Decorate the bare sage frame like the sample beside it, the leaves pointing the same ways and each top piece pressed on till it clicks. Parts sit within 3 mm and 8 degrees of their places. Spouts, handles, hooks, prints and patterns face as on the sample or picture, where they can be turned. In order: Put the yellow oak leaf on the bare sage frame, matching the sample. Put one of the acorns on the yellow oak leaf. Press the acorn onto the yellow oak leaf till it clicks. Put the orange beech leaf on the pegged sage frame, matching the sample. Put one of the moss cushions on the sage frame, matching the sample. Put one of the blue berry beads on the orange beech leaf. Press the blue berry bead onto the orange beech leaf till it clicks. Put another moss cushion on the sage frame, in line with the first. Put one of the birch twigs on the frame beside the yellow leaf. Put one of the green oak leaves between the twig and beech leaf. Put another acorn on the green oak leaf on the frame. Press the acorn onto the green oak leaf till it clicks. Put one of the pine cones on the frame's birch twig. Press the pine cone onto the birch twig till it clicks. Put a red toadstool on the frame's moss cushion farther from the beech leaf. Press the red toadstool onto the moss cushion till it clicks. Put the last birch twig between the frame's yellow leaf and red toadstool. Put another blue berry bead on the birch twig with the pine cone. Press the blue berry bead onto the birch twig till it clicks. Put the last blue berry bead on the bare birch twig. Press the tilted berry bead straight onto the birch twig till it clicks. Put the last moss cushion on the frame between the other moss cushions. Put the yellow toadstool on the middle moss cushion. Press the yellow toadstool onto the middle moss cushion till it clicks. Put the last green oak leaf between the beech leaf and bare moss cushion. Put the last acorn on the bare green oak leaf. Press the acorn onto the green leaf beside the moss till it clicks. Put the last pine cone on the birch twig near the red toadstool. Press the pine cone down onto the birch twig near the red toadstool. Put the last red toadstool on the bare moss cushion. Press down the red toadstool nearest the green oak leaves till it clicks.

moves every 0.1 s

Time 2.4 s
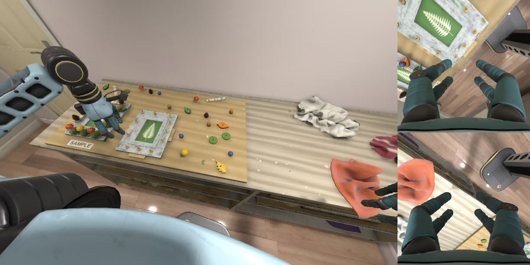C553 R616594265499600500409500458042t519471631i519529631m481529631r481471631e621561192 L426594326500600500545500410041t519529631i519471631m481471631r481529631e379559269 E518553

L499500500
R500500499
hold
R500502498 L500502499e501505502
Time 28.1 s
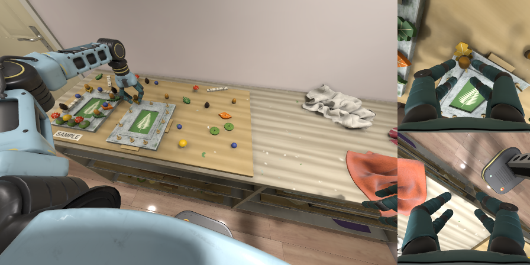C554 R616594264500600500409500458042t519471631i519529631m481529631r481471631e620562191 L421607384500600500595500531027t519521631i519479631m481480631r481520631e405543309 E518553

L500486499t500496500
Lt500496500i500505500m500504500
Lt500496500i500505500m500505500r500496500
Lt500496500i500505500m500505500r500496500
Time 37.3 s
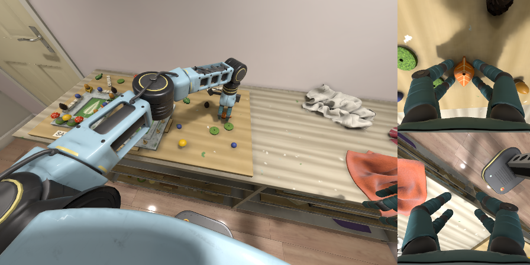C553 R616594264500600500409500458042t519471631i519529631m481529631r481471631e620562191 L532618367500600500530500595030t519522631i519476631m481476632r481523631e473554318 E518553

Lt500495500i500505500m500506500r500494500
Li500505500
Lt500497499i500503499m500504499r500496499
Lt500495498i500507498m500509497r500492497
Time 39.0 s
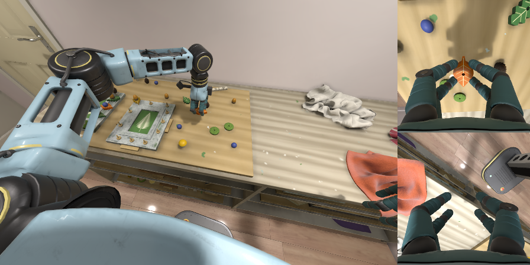C554 R616594264500600500409500458042t519471631i519529631m481529631r481471631e620562191 L498605361501600501525499597017t519516630i519482630m481480631r481518631e432543322 E518553

L437495489499497501500
L437495489499497501500
L438495489499497501500
L440497489499498500500
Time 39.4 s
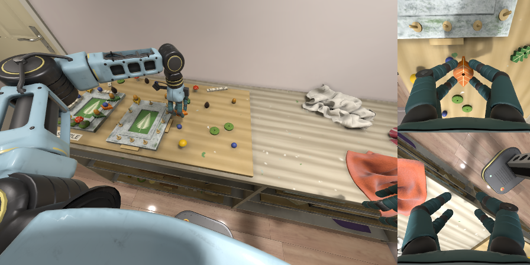C554 R616594264500600500409500458042t519471631i519529631m481529631r481471631e620562191 L477604357500600501522499598017t519516630i519482630m481480631r481518631e412543314 E518553

L444501490499498500500t499495499
L454506491499498501500e469505477
L467509493e479503483
L482507496
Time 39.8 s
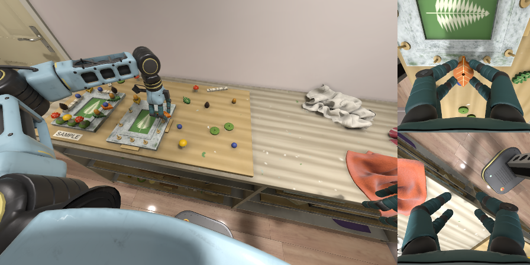C553 R616594264500600500409500458042t519471631i519529631m481529631r481471631e620562191 L460605354501600500519500598018t519517630i519482630m481481631r481518631e400545306 E518553

hold
hold
hold
hold
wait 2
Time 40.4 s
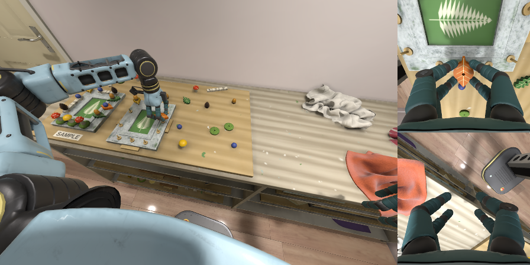C554 R616595264500600500409500458042t519471631i519529631m481529631r481471631e620562191 L458606353500600500519500598018t519517631i519482630m481481631r481518631e399546305 E518553

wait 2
L500504500500499500500
L500507500
L500510500
L500511500
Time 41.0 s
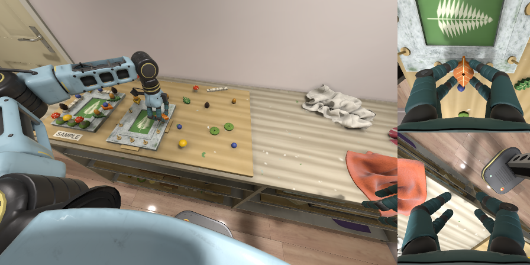C554 R616595264500600500409500458042t519471631i519529631m481529631r481471631e620562191 L458608354500600500518500598018t519517631i519482630m481481631r481518631e399546306 E518553

L500511500
L500511499
L500510499
L500509499
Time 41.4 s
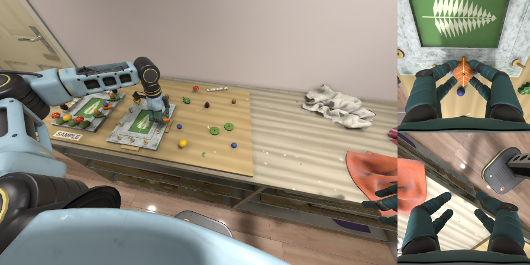C554 R616595264500600500409500458042t519471631i519529631m481529631r481471631e620562191 L458612354500600500518500598018t519517631i519482630m481481631r481518631e400547306 E518553

hold
hold
hold
Lt500495499i500507498m500510497r500491497
Lt500498499i500502499m500503499r500497499
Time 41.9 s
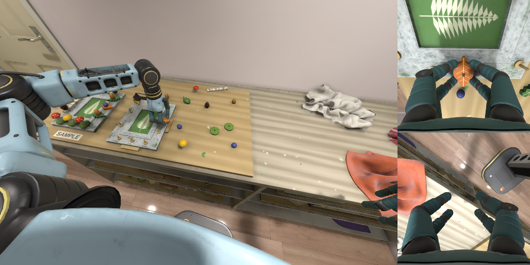C554 R616595264500600500409500458042t519471631i519529631m481529631r481471631e620562191 L458614354500600500518500598019t519517631i519482630m481481631r481519631e400548306 E518553

Lt500501500i500499500m500499500r500501500
Lt500503500i500497500m500497500r500503500
Lt500505500i500496500m500495500r500505500
Lm500496500r500504500
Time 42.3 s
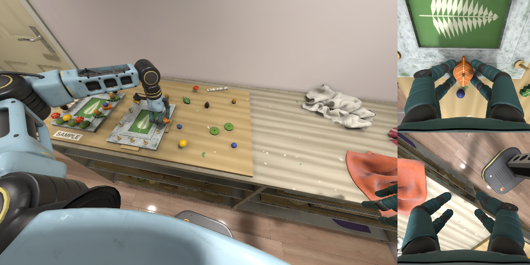C554 R616595264500600500409500458042t519471631i519529631m481529631r481471631e620562191 L458614354500600500518500598026t519520631i519479630m481477631r481522631e400548306 E518553

L499500499m500498500r500502500
hold
L499499499500499499500m500501500
L502490499500496500500
L506481498500491500500t500506500i500495500m500496500r500505500
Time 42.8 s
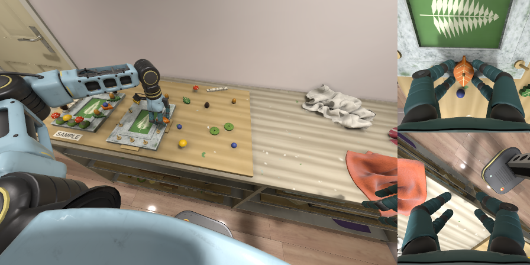C554 R616595264500600500409500458042t519471631i519529631m481529631r481471631e620562191 L458613354500600500517500599029t519522631i519477630m481476631r481523631e400548306 E518553

L513476497500481500500
L520479495500472500500t500506500i500495500
L525486494500465500500m500497500e515491511
L528493494500462500500e517491512
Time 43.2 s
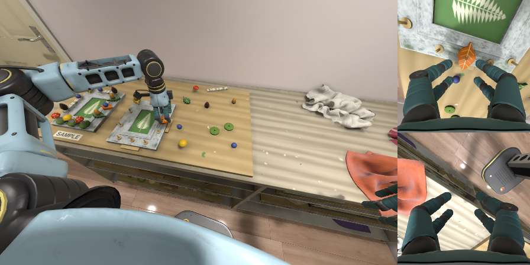C553 R616595264500600500409500458042t519471631i519529631m481529631r481471631e620562191 L465606353500600500487500599040t519529631i519472631m481472631r481528631e403545308 E518553

L528497494500461500500r500501500
L529499494500460500500
L528500494500460499500
L528501494500460499500
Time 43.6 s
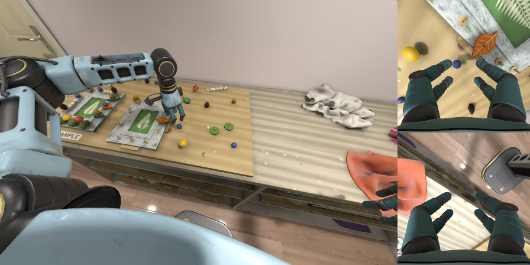C554 R616594264500600500409500458042t519471631i519529631m481529631r481471631e620561191 L475605351500600500442500581041t519529631i519472631m481471631r481529631e409543313 E518553

L528500494500460499500e520496511
L528500494500460500500e522494511
L528500494500460500500e522494510
L528500493500460500500e521496509
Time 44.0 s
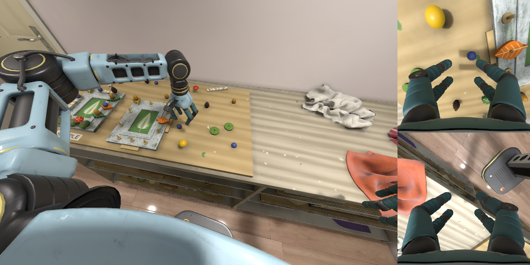C554 R616594264500600500409500458042t519471631i519529631m481529631r481471631e620562191 L485605349500600500410500544041t519529631i519472631m481471631r481529631e417541317 E518553

L528500493500460499500e523497509
L528500494500460499500e523497508
L528500494500461499500
L528500494500461500500
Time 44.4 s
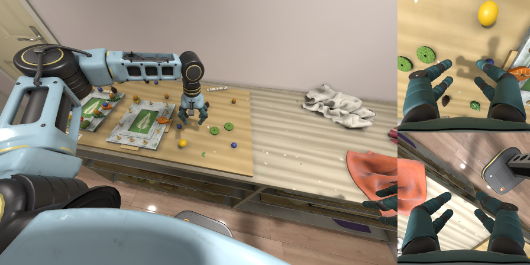C554 R616594264500600500409500458042t519471631i519529631m481529631r481471631e620561191 L496605347500600500400500496041t519529631i519472631m481471631r481529631e425540320 E518553

L528500494500460500500
L527500494501460500500
L527500493501460499500e524496504
L527500493501460499500e525494503
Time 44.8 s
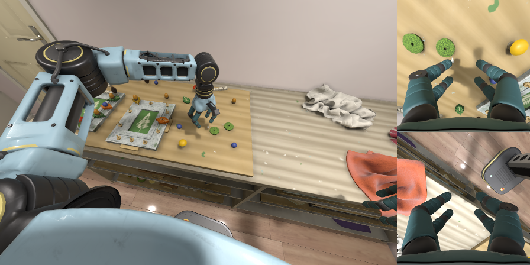C554 R616594264500600500409500458042t519471631i519529631m481529631r481471631e620561191 L506605345499600500414499449041t519529631i519472631m481471631r481529631e434539322 E518553

L527501494500461499500
L526503494500462500500
L522507495500468500500
L516509496500476499500
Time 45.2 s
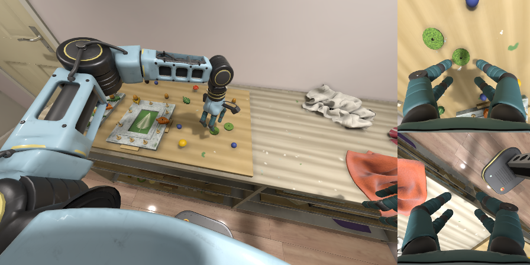C554 R616594264500600500409500458042t519471631i519529631m481529631r481471631e620562191 L516607343499600500446499416041t519529631i519472631m481471631r481529631e443539323 E518553

L509507497500486499500
hold
hold
hold
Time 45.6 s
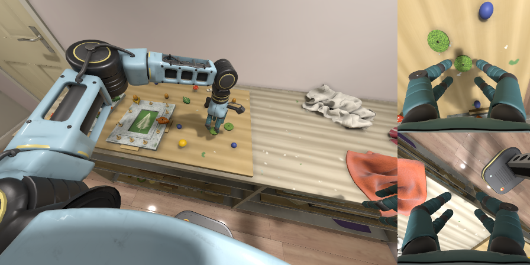C554 R616594264500600500409500458042t519471631i519529631m481529631r481471631e620562191 L518609342500600500457500410041t519529631i519472631m481471631r481529631e446540323 E518553

L498514500
L498527501
L498529501
L499521501e505507501
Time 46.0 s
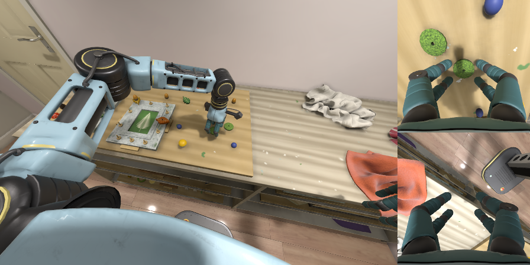C554 R616594264500600500409500458042t519471631i519529631m481529631r481471631e620562191 L518617343500600499457499410041t519529631i519472631m481471631r481529631e446543323 E518553

L499511500
L499504499
hold
Lt500495500i500505500m500506500r500495500
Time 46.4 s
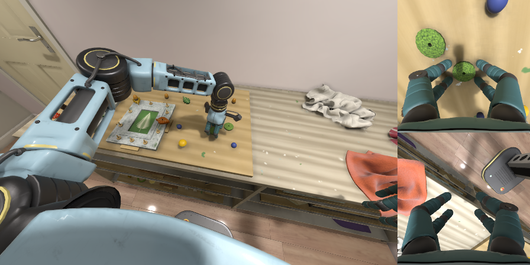C554 R616594264500600500409500458042t519471631i519529631m481529631r481471631e620562191 L518619343500600500457500410041t519529631i519472631m481471631r481529631e447544323 E518553

Lt500489500i500511500m500512500r500489500
Lt500497500i500502500m500503500r500497500
Lt500497500i500506499m500507499r500493499
Lt500494498i500511497m500512497r500488497
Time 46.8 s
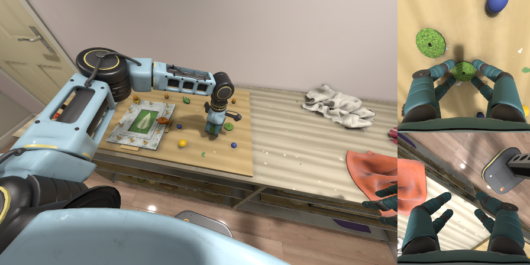C554 R616594264500600500409500458042t519471631i519529631m481529631r481471631e620562191 L518619343500600500457500410028t519523631i519478630m481478631r481522631e447544323 E518553

Lt500491498i500514496m500515496r500486496
hold
Li500510497m500509497r500489497
L498498499r500489496
